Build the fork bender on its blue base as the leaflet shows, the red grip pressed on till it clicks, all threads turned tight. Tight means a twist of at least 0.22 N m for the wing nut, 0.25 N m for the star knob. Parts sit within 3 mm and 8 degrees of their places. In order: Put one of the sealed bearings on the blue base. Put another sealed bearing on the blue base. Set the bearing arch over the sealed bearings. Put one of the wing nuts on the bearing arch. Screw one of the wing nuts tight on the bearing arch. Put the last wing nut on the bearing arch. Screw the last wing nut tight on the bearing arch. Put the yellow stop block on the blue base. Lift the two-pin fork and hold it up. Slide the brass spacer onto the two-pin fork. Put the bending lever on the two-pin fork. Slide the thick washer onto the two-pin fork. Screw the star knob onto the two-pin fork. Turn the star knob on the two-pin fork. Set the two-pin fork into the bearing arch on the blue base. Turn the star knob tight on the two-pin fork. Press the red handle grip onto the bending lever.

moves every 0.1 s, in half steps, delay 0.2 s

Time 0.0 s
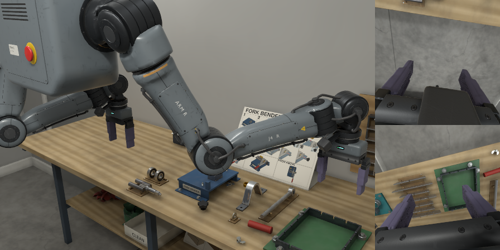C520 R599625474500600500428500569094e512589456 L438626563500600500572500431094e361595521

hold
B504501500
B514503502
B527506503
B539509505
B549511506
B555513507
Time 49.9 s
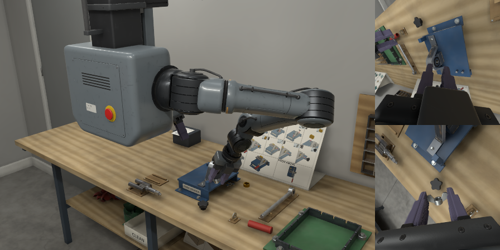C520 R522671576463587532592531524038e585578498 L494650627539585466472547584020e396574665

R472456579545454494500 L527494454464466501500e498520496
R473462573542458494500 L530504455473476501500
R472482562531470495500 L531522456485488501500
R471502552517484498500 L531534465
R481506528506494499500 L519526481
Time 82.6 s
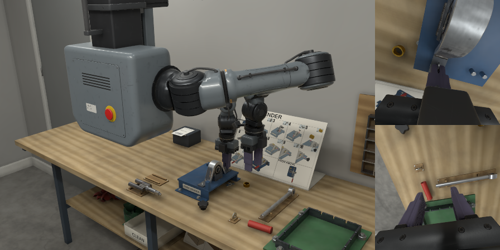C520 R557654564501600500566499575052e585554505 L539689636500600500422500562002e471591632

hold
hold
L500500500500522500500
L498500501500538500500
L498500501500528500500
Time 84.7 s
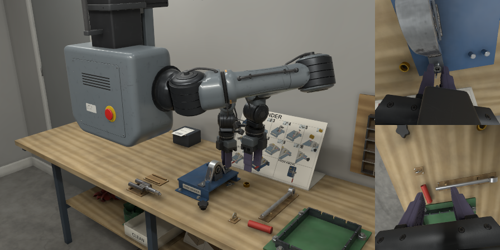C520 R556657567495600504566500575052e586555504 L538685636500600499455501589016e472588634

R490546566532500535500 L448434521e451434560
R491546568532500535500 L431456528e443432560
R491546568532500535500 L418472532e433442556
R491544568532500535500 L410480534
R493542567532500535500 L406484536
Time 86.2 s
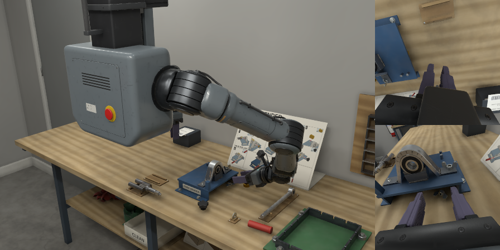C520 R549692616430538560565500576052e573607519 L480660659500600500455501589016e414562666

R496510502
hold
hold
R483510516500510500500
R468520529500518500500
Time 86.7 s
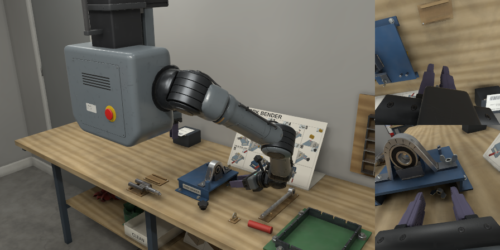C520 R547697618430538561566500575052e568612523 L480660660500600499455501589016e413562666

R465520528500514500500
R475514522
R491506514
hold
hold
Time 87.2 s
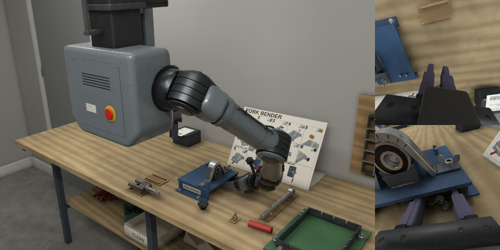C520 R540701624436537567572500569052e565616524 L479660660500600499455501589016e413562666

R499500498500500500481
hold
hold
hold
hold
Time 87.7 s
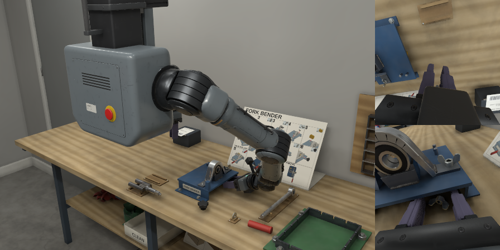C520 R540701624436538567573500569043e564617524 L480660660500600499455501589016e413562666

hold
R500500500500500500494
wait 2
R508500477
R516498453
R521500446
R519500451
R519500458 L498500501
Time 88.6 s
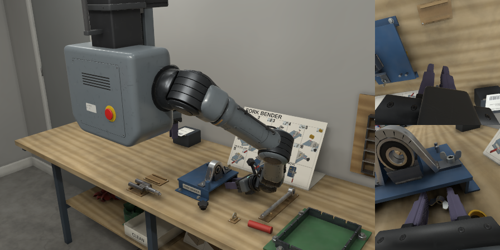C520 R542701619436538567573500569037e567616520 L479660660500600499455501589016e413562666

R520500460500498500519
R514500475
R505500493
hold
hold
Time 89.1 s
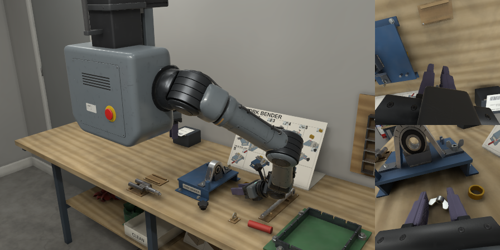C520 R547701608436538567572500569043e570613512 L480660659500600499455501589016e412562666

hold
hold
hold
R506476494
R512456489497502499500
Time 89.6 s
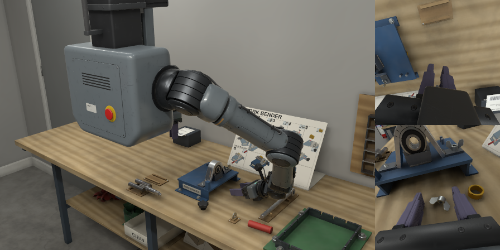C520 R547702608436538567572500569056e570613512 L479660659500600499455501589016e412562666

R512466489483504493500
R504486495467506486500
R500494500461508482500
R500496500458508481500
R501496497458510481500
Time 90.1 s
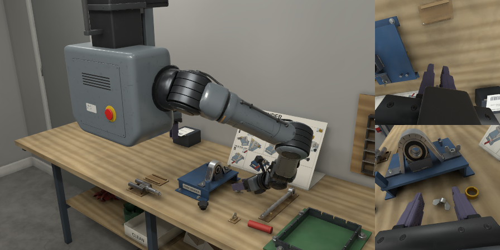C520 R549695606440549563574505567056e576604508 L479660659500600499455501589016e412562666

R501494502460512480500
R500496500461512478500
R500498500461512478500
R502496499463514477500
R502496499463516477500
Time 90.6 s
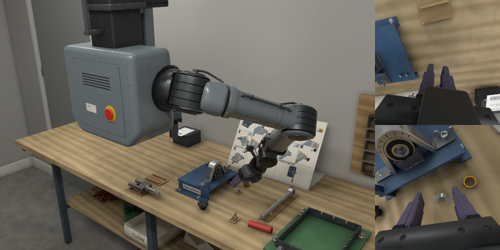C520 R549694606458580544583513555056e580593515 L479660659500600499455501589016e413562666

R500496500465516476500
R501496502464516474500
R502496499465518473500
R504498498468516474500
R501508497475512479500
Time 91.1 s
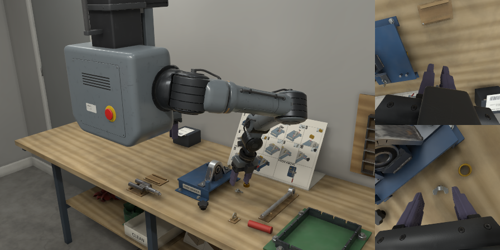C520 R549693606483597518592509537056e577587532 L479660659500600499455501589016e413562666

R498518501484508488500
R498516501493504495500
hold
hold
hold
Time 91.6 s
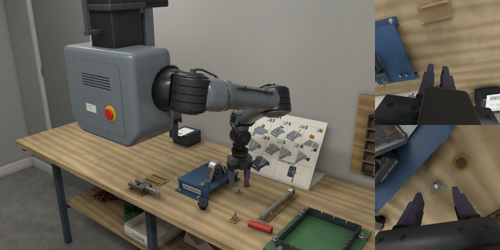C520 R550695606500600500596500527056e569587546 L479660660500600499455501589016e413562666

R498518501500498500500
R498534501500496500500
R497540499500496500500
R500536500
R500528500
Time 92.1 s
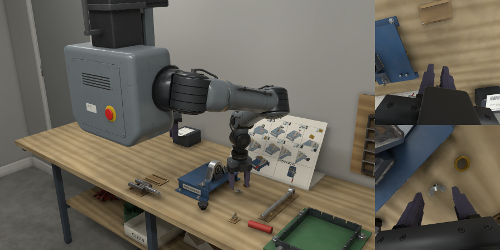C520 R550698606500600500596500528056e568589547 L479660660500600499455501589016e413562666

R500518500
R500510500
hold
R500500500500500500475
hold
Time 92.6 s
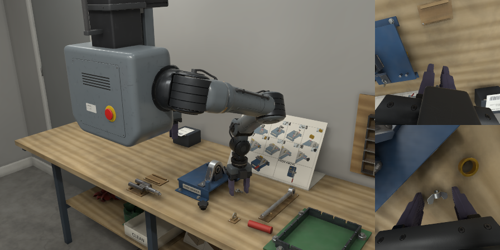C520 R550705606500600500596500529056e565593548 L479660659500600499455501589016e413562666

hold
hold
hold
hold
hold
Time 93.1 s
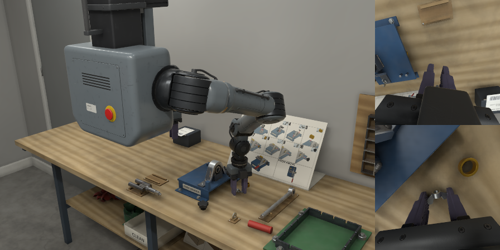C520 R550705606500600500596500529036e565593548 L479660659500600499455501589016e413562666

R500500500500500500494
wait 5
R497478499501504502500
R496456500502512504500
R494450501506530506500e525478475
R487456500507550512500e528488463
R481458499508558516500e528496455
R481456499508558519500
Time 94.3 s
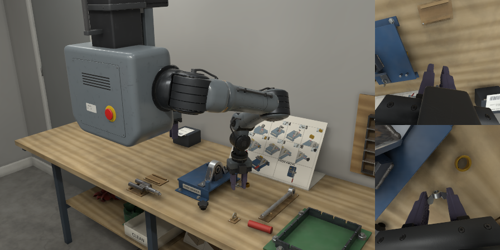C520 R549698606498600502598502518036e569589545 L480660660500600499455501589016e412562666

R479456500506558520500
R478458501502560521500
R477462499501558522500
R477464499501556522500
R474464498500556525500
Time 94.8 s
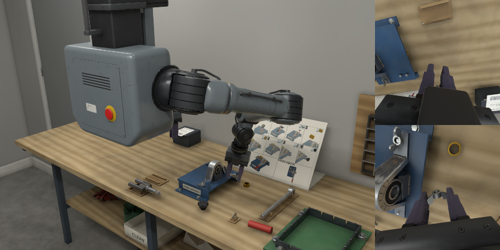C520 R543686606485598513591519463036e576589533 L479660659500600499455501589016e412562666

R474462498498558526500 L503498496500498500504
R474462498496556527500 L511492478494498492500
R472464499496554527500 L519488456487496484500
R470466498493554529500 L527482436480494479500
R469466496492554532500e505508468 L536476419474494473500
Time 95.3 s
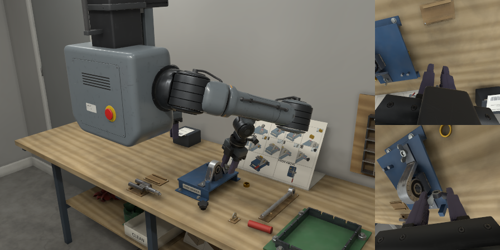C520 R536675605473593524552535422036e579592522 L481659657503600497454504589020e412562666

R467466497492552532500 L539474416471494470500
R466468495490552532500 L538474414471492470500
R464470496489550535500 L539472416471492470500e461518496
R463474495487550536500 L539470416469494471500
R462474497486548537500 L539472416469494471500
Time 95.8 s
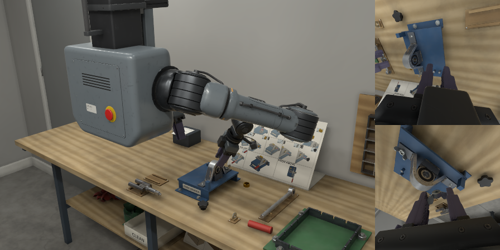C520 R527666604462586534497536407036e580595513 L490653637527593476453534582020e401567666

R461478496484546538500 L537478421470494473500
R465480498484546538500 L536490431477496478500
R468486499483542536500 L535504443485498485500
R464496505489528526500 L533522455492498493500
R463508511496514514500 L530532471
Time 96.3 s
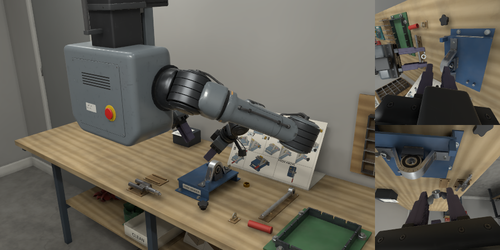C520 R517659603451576543446512417036e578601505 L500647615550575456462564566020e396574665

R475508509498504505500 L518524486
R493504504
R501500502500500500500 L500500500
R500500500
L499502498500500500490
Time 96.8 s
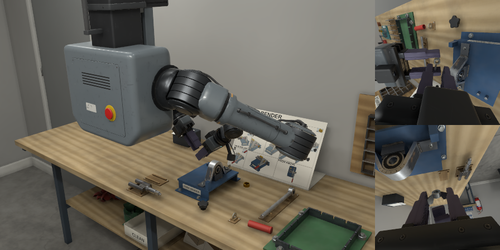C520 R510660605447572546434500425036e576605505 L507652608552572454463568564020e403580664

L506508494e514498501
L511516487501502502500
L513518486
L513520486
L514520488
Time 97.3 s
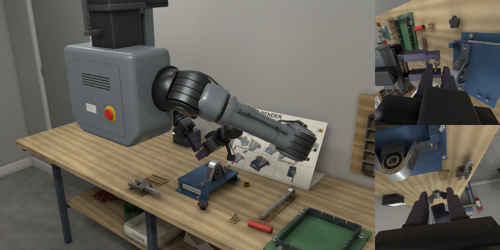C520 R510660605447572546434500425036e576605505 L508654607552572454463567564020e405580665

L514516488500502500490
L508510494504504498500
L504506498506506494500
L499504498508510494500
L501502497508512494500
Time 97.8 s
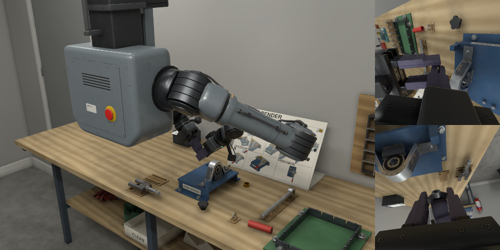C520 R511660605447572545434499425037e576605505 L511658604551572454465567566002e410583664

L501502497504508495500
hold
hold
R496496502501500502516
hold
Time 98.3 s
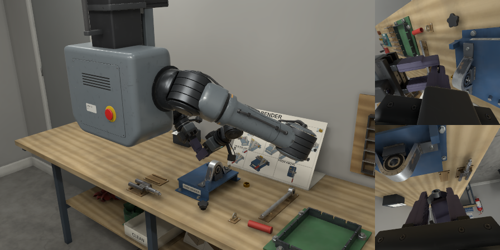C520 R510660605448572546434500425036e576605505 L511658604551572454472565571002e410582664

hold
hold
hold
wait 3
R516480487
R532464471498500496500
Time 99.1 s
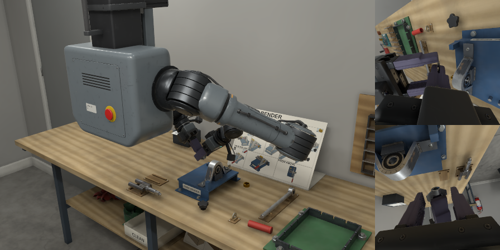C520 R510660605447572546434500425052e576605505 L511659604551572454472565571002e410583664

R554468453491500487500e523450472
R569482438482500478500 L502502499499498503500
R579494431473500471500 L501508502492480518500
R583504426469500467500 L500512500484460534500
R587508424468500465500e517444502 L500514500482452539500
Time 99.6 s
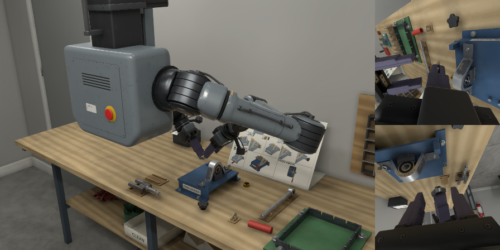C520 R521653595454579541434501425052e581596499 L511659604551573454471565570002e410583664

R587506424468500465500e519430506 L500516500482450539500
R587504424468498465500e516422514 L502516499484448538500
R585504425468498465500e513422516 L500516500484448538500
R574502436472500469500e508438514 L500516500485446535500
R558502451479500477500e504450516 L500516500487444534500
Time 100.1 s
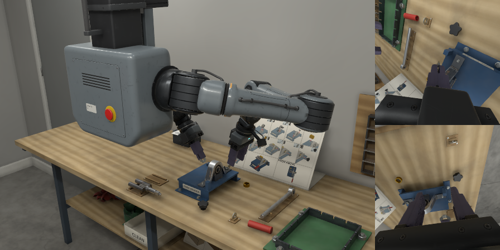C520 R544654575482597515434500425052e585579499 L511663604543582462426556537002e417584663

R531502472488500486500e502470512 L500516500488444533500
R510500490 L500516500490444532500
L497514499490442532500
L497514499491440530500e536506487
L500514500493440529500e537500489
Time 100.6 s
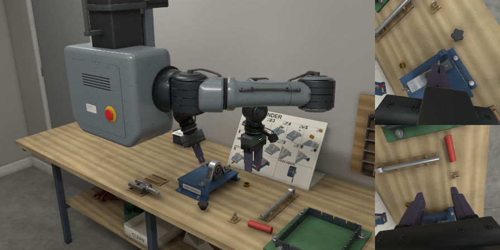C520 R556655564500600500434500425052e586568501 L511667604533590471406530485002e427587661

L500514500494440528500
L500514500496440527500
L500514500497438524500
L499512503501438522500
L498512501501438522500e538504482
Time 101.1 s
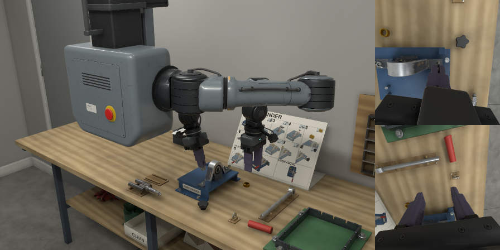C520 R556655564500600500434500425052e586568501 L511671604521596480425503434002e437589658

L499512498502436521500e546482485
L498512501504436520500e552464486
L498510501505436518500e551460484
L498510501507436517500e550460480
L498510501508436514500e547468477
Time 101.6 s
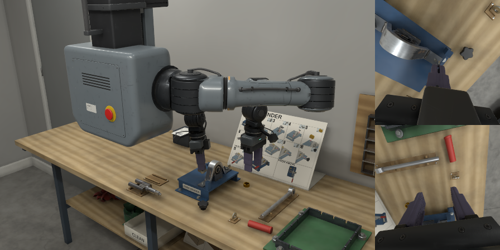C520 R556655564500600500434500425052e586568501 L510675604510599491477494403002e448587653

L499516503508442511500e541482476
R500500500 L499536498505464509500e530496480
L503552496e519518481
L503538496500498500500e506518490
hold
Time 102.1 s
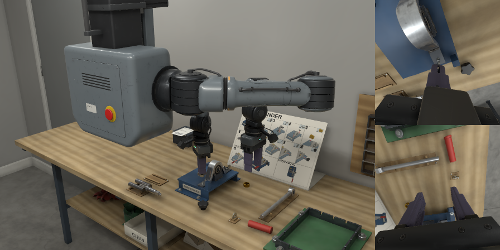C520 R556655564500600500434500425052e586568501 L510680604500600500529500404002e460580648

hold
hold
L500504500500472500500
L501508502500448500500
L500508500500462500500
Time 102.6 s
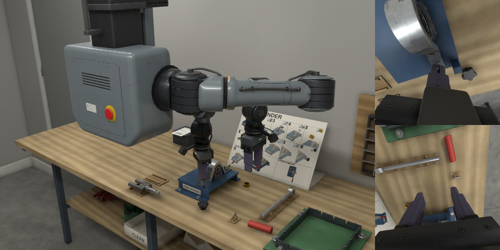C520 R556655564500600500434500425052e586568501 L510685604500600500530500404002e461583646

L498506501
hold
hold
L500504500500550500500
L500504500500600500500e516472496
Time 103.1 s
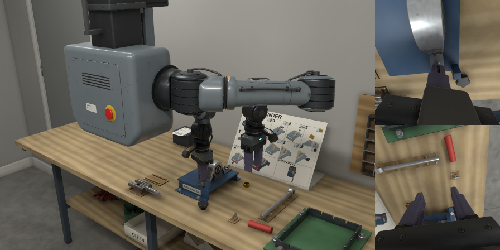C520 R556655564500600500434500425052e586568501 L510686604500600500552500415002e459586646

L500504500500618500500
L500504500502620499500e520460494
L500504500502620499500
L500504500500620500500
L500504500500620500500e518464488
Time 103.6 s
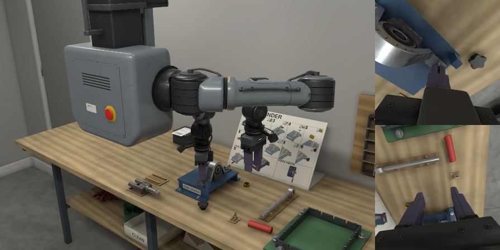C520 R556655564500600500434500425052e586568501 L510686604500600500475500403002e463579645

L500504500500620500500e521456484
L500504500500620500500
L500504500500622500500
L500504500499620498500
L500504500499620498500e509486491
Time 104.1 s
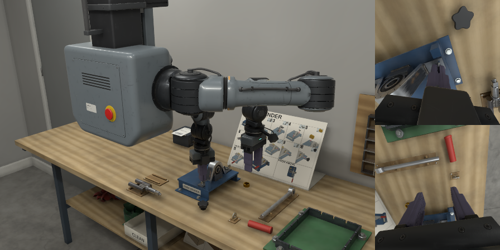C520 R556655564500600500434500425052e586568501 L510686604500600500402500481002e469568642

L500504500500620500500e505496497
L498504501500620500500e500504500
L498504501500620500500e497508504
L498504501500620500500e501502502
L498504501500620500500e502500499
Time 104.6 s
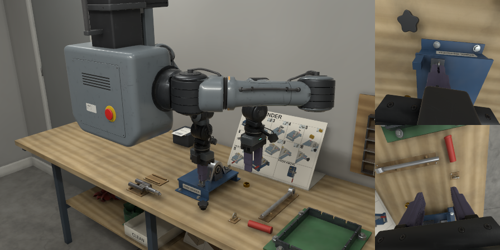C520 R556655564500600500434500425052e586568501 L510686604500600500440500580002e471564639

L498504501500620500500e500504500
L498504501500620500500e502502499
L498504501500620500500e504498498
L498504501500620500500e502500499
L498504501500620500500e499506503
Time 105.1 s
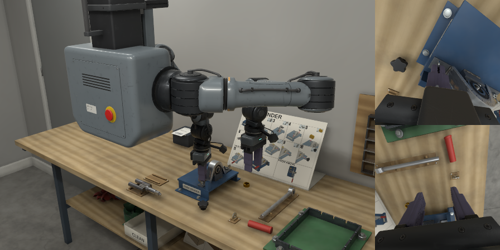C520 R556655564500600500434500425052e586568501 L510686604500600500547500588002e471565639

L498504501500620500500e497508504
L498504501500618500500e502500499
L498504501500618500500
L498504501500612500500
L498504501500570500500
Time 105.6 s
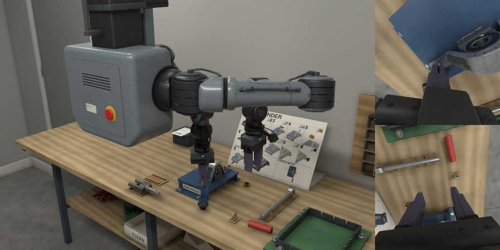C520 R556655564500600500434500425052e586568501 L510686604500600500600500496002e471564639

L498504501500524500500
hold
hold
L500500500
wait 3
L500500500500500500525
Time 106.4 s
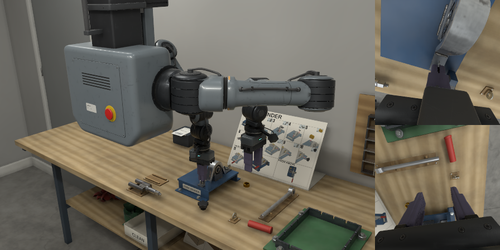C520 R556655564500600500434500425052e586568501 L510686604500600500584500446002e473560636

hold
hold
hold
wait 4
L500496500500482500500
L500488500500436500500
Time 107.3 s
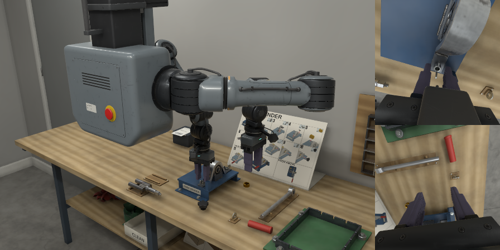C520 R556655564500600500434500425052e586568501 L510686604500600500584500446027e473560636

L500484500500398500500e470538537
L498490501500384500500e467552536
L498498501501382502500
L500502500500382500500
L502500499500382500500
